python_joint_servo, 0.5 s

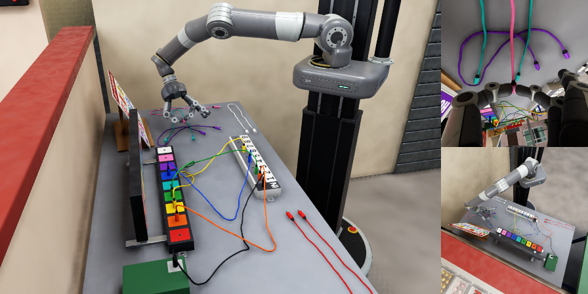R joints 59 80 -42 61 22 106 87, 230 -549 871, 18 49 -86, -72 66 23, 4, tips 0 -16 159, 30 96 176, 0 12 160, -30 107 171. Torso joints 879. Base. Camera 1370 366 1535, -74 -47 -48, -53 85 -1
arm.servo_j([1.036, 1.389, -0.731, 1.069, 0.379, 1.846, 1.525])
arm.gripper.move(0.004)
arm.move_thumb(0.000, -0.016, 0.159)
arm.move_index(0.030, 0.096, 0.176)
arm.move_middle(0.000, 0.012, 0.160)
arm.move_ring(-0.030, 0.107, 0.171)
torso.move(0.879)
base.move(0.000, 0.000, 0.000)

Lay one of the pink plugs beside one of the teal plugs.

arm.servo_j([1.083, 1.495, -0.705, 0.962, 0.426, 1.828, 1.555])
arm.gripper.move(0.000)
arm.move_thumb(0.000, 0.004, 0.145)
arm.move_middle(0.000, -0.017, 0.138)
